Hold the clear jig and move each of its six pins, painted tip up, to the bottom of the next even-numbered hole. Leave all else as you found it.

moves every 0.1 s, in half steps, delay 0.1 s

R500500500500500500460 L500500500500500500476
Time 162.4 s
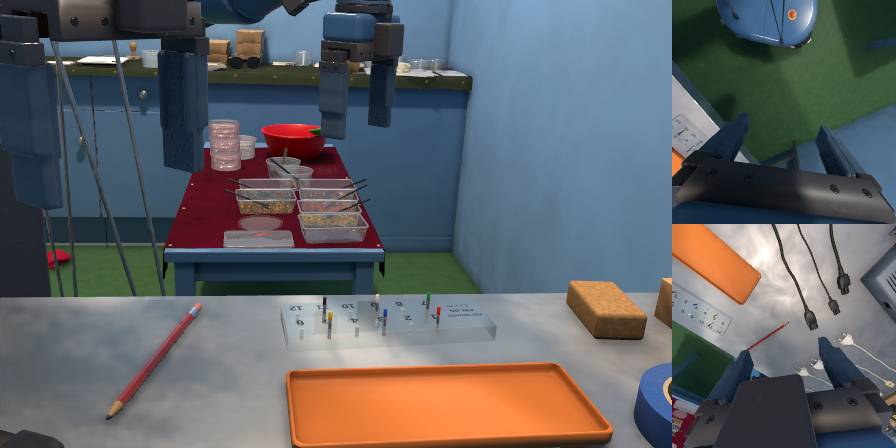C518 R466527350500600500444500417094e408493399 L507537450500600500557500583094e451500502

R502500502500498498460 L502498496500506500500
R508498506500496496460 L505498488500514500500
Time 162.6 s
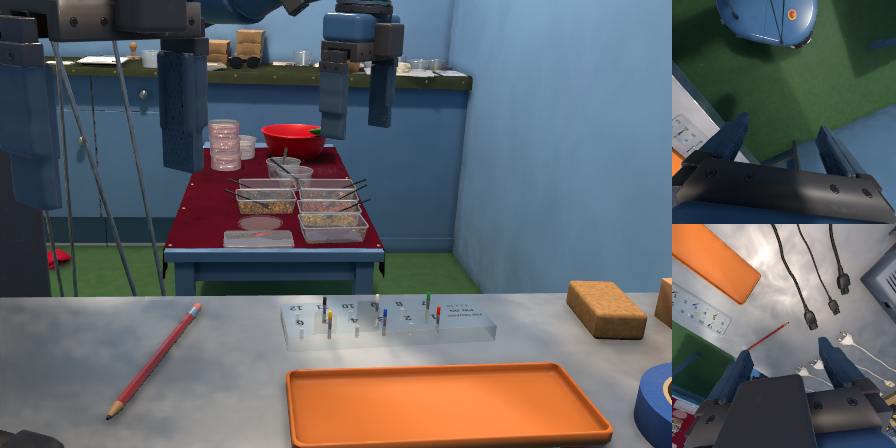C518 R466527350500600500444500417094e408493399 L507537450500600500557500582094e451500502

R514498511500492494460 L509496476500526500500
R519500517500488490460 L514494465500538500500
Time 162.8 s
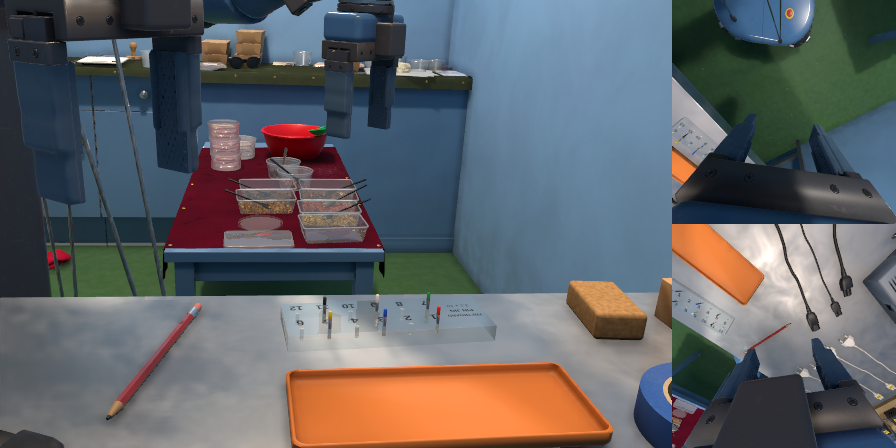C518 R467527351502600500446501416069e408494399 L508537448500600500563500578070e451500501

R527500521503484484460 L520494453500552500500
R533500525503480482466 L525494441500564500500
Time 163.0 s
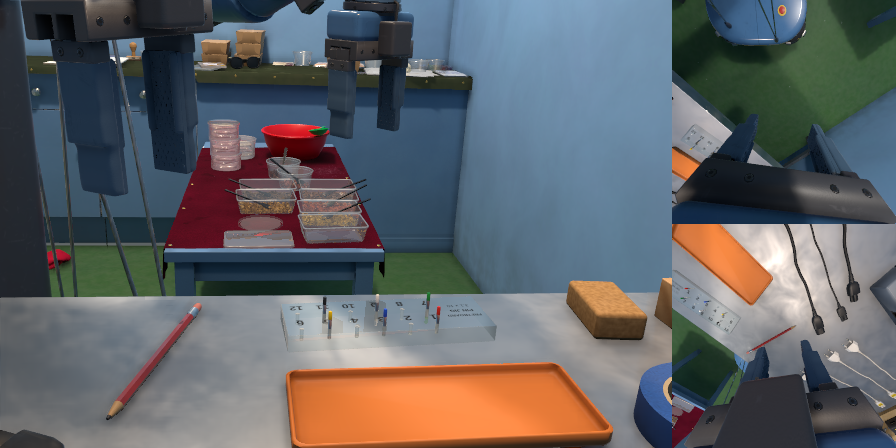C518 R470527353507600501450504413040e407494400 L510536444500600500575500566070e454499499

R539500530501476480500 L527490433500572500500
R543500534499474476500 L529490429500580500500
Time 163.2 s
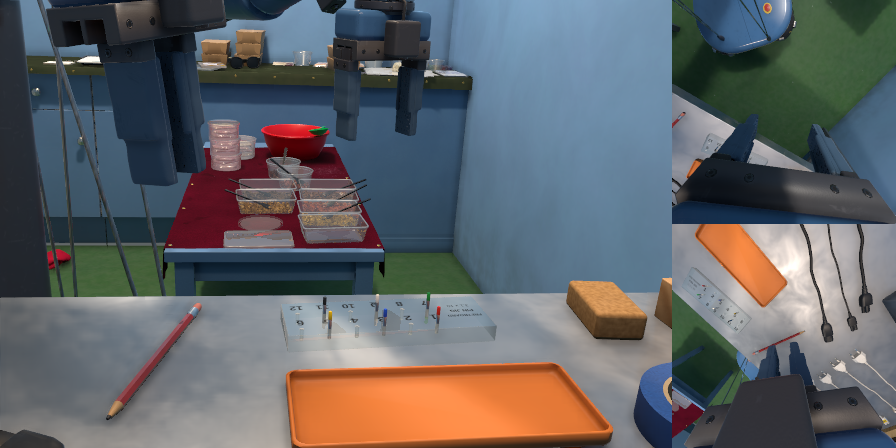C518 R474527356514599502458508410013e407494401 L513535437500600500590500544070e458497494

R542498536497474476500 L531490425498584500500
R541498534497474476500 L531488425498582500500
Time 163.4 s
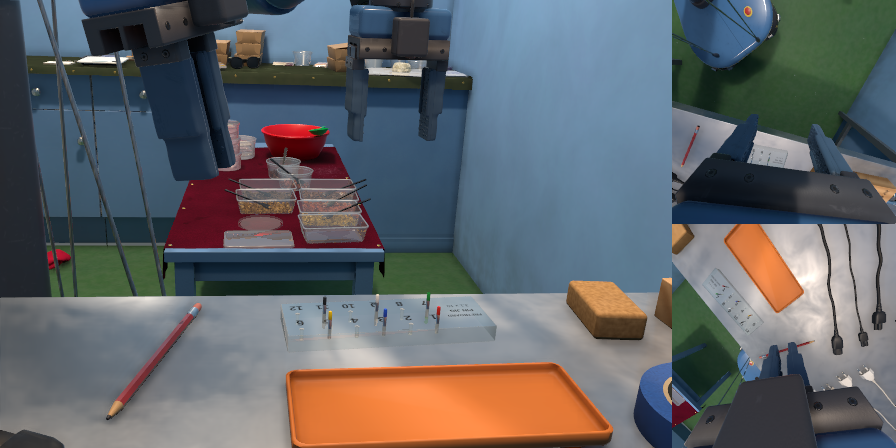C518 R479527360522597504468511406013e405495403 L516534428500600501599500513070e463495487

R543498534497476474500 L531488425500582500500
R543498534495476474500 L529490425500584500500
